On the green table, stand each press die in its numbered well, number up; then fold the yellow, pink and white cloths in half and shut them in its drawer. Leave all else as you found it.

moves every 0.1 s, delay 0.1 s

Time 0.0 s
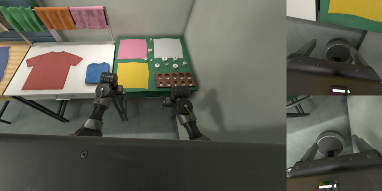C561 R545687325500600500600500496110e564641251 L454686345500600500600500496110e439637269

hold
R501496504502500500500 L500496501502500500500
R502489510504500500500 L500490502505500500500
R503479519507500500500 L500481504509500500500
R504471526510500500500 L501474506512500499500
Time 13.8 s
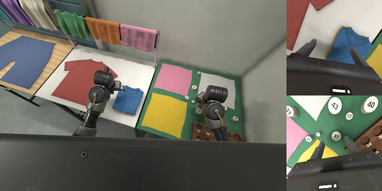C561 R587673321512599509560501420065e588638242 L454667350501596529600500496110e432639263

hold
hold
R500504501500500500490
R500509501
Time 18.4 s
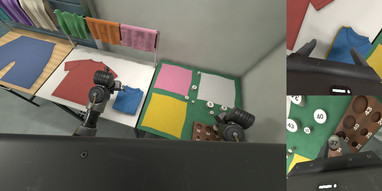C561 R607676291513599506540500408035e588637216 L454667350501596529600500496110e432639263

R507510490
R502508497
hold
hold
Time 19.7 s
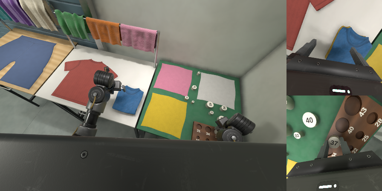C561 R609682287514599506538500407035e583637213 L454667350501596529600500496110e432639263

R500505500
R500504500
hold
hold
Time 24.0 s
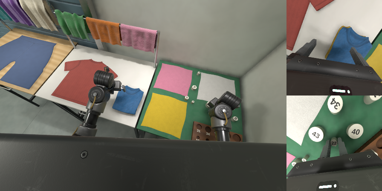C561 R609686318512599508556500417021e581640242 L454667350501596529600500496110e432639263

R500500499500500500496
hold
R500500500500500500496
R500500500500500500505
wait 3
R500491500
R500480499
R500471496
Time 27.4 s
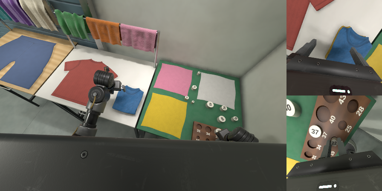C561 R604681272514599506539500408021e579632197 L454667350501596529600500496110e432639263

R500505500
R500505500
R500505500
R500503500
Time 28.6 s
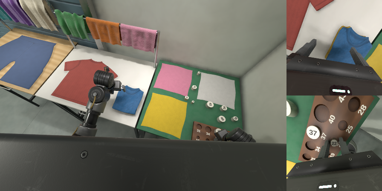C561 R604684272514599506538500408032e576633198 L454667350501596529600500496110e432639263

hold
R500489500
R501480502500500500524
R506476511
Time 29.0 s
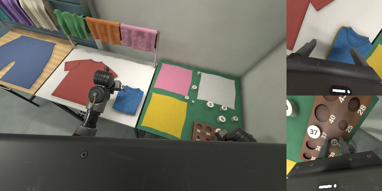C561 R604681272514599506538500408032e577633198 L454667350501596529600500496110e433639263

R511482522500499500500e528502521
R517490534
R520497541500498500500
R522501544
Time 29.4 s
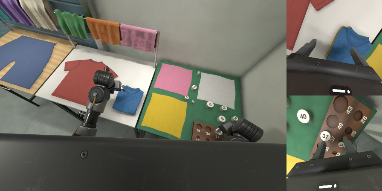C561 R609675281514599506539500408056e588633204 L454667350501596529600500496110e432639263

R522501546500498500500
R522501545
R521503543500498500500
R518511536
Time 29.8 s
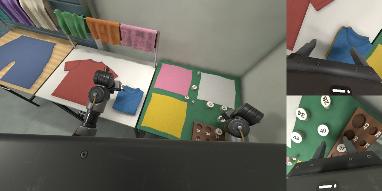C561 R617676298514599506541500409056e590637223 L454667350501596529600500496110e432639263

R513520527
R506524514
R502522505
R500514500
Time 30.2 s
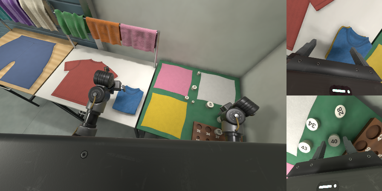C561 R622683307513599506542500409056e586639236 L454667349501596529600500496110e432639263

hold
hold
hold
R500500499500500500496
hold
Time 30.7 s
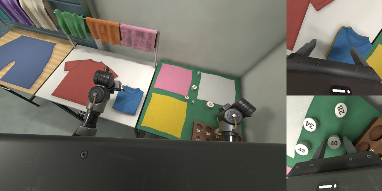C561 R622686307513599506542500409056e583640237 L454667350501596529600500496110e432639263

R500500500500500500496
R500500500500500500496
hold
R500500500500500500496
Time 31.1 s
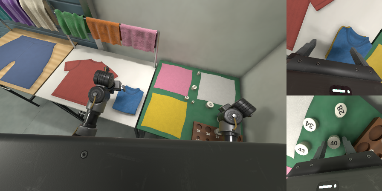C561 R622686307513599506542500409052e583640237 L454667350501596529600500496110e432639263

R500500500500500500496
hold
R500500500500500500496
R500500500500500500496
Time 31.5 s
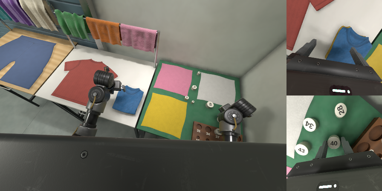C561 R622686307513599506542500409044e583640237 L454667350501596529600500496110e432639263

hold
R500500500500500500496
R500500500500500500496
hold
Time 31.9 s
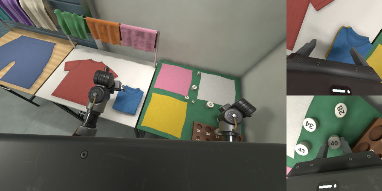C561 R622686307513599506542500409040e583640237 L454667350501596529600500496110e432639263

R500499500500500500496
hold
R500500499500500500505
hold
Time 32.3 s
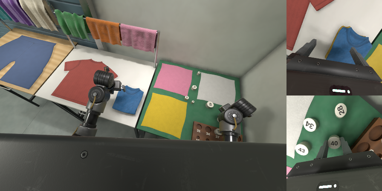C561 R622686307513599506542500409039e583640237 L454667350501596529600500496110e432639263

R499500500
hold
hold
hold
R500491500
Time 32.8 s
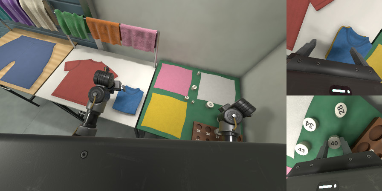C561 R622686307513599506542500409038e583640237 L454667350501596529600500496110e432639263

R500481499
R501472496
R501470491500501500500
R501477480501503500500
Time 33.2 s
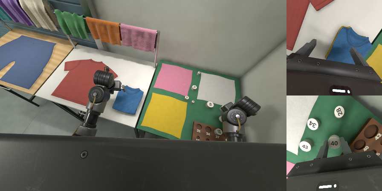C561 R622679306514599506542500409038e588639235 L454667350501596529600500496110e432639263

R501488469500505500500
R501497460500507500500
R501500458500508500500
R501504461500507500500e492497466
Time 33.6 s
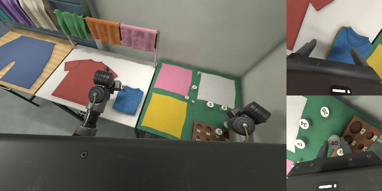C561 R622674294514599506536500407038e592637225 L454667350501596529600500496110e432639263

R501508467500506500500e489498473
R501513479e487500485
R501515489500502500500
R500511497
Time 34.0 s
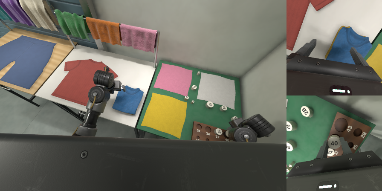C561 R623678283514599505529501404038e587637215 L454667350501596529600500496110e432639263

hold
hold
hold
R500501501
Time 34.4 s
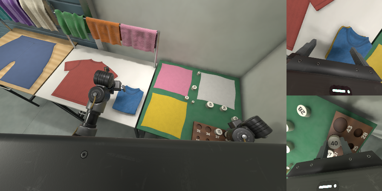C561 R623680283515599505529501404038e584637215 L454667350501596529600500496110e432639263

R499502501
R499504501
R499504500
R500504500
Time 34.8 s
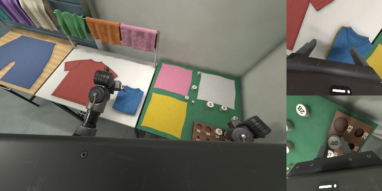C561 R623681283514599505529501404038e584638215 L454667350501596529600500496110e432639263

R500504500
R500505500
R499505500
R500504500
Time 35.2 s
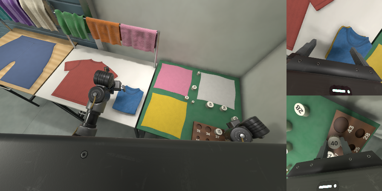C561 R623682283514599505529501404038e582638216 L454667350501596529600500496110e432639263

R500503500
hold
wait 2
R500500500500500500511
hold
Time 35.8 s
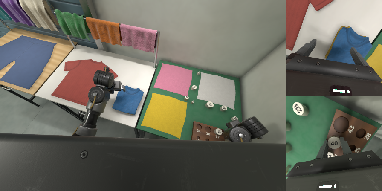C561 R623683283515599505529501404038e580638217 L454667350501596529600500496110e432639263

hold
hold
hold
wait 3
R500490500
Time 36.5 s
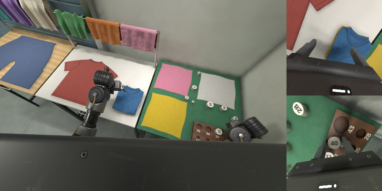C561 R623683283515599505529501404049e580638217 L454667350501596529600500496110e432639263

R499481502500500500509
R497477512500498499500
R493483524500497499500
R491490538501496499500
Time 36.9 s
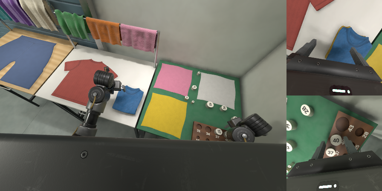C561 R622677286515599505530500405058e587637215 L454667350501596529600500496110e432639263

R489497546501495499500
R487500550501494498500
R487501549501494498500
R487501549501494498500
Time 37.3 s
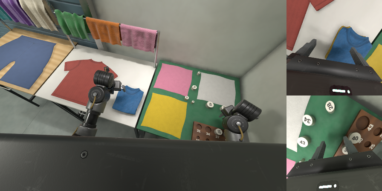C561 R618676303517598507536500407058e593637226 L454667350501596529600500496110e432639263

R487501549501494498500
R487501549501494498500
R488502547501495498500
R489510540501496499500
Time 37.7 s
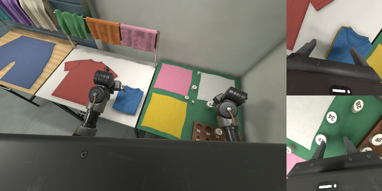C561 R613676322519598509544500410058e593637242 L454667350501596529600500496110e432639263

R492518529501496499500
R495524515
R498522505
R499514500
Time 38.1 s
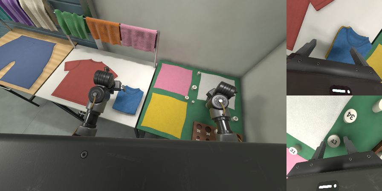C561 R610683332520597510547499412058e588637252 L454667350501596529600500496110e432639263

R500506500
hold
hold
hold
R500500499500500500496
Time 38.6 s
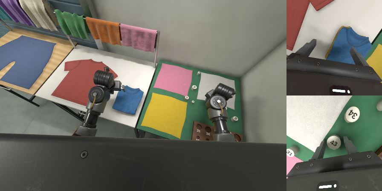C561 R610686332520597511547500412058e585638253 L454667350501596529600500496110e432639263

hold
R500500500500500500496
R500500500500500500496
hold
R500500500500500500496
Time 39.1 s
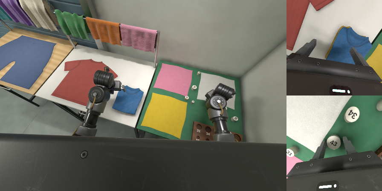C561 R610686332520597511547500412050e585638253 L454667350501596529600500496110e432639263

hold
R500499500500500500496
hold
R500499500500500500496
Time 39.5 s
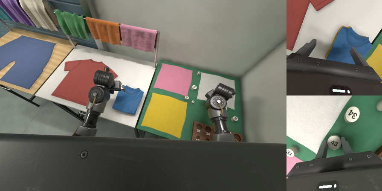C561 R610686332520597511547500412042e585638253 L454667350501596529600500496110e432639263

hold
R500500500500500500496
R500500500500500500505
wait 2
R499490500
R500479499
R503470495500502500500
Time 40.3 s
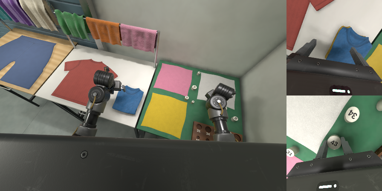C561 R610685332520597511547500412042e585638252 L454667350501596529600500496110e432639263

R506469488500504500500
R512479475500509500500
R517490464500513500500
R521498456500516500500
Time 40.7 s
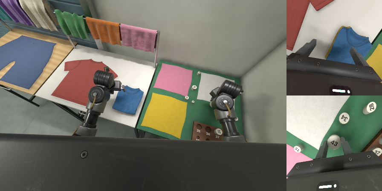C561 R612674328521597510543500410042e595636249 L454667350501596529600500496110e432639263

R522500455500517500500
R522501455500517500500
R522500455500517500500e514494466
R522500455500516500500
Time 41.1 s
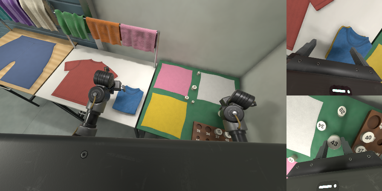C561 R620674311522597506522501402042e600635236 L454667350501596529600500496110e432639263

R522500455500516500500
R521500455499517500500
R521500455499517499500
R520503458499516499500
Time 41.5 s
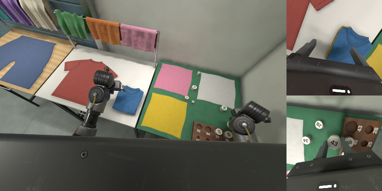C561 R628674294522597501500501400042e603632223 L454667350501596529600500496110e432639263

R518508463500514500500
R511513476500509500500
R505515488
R501511497
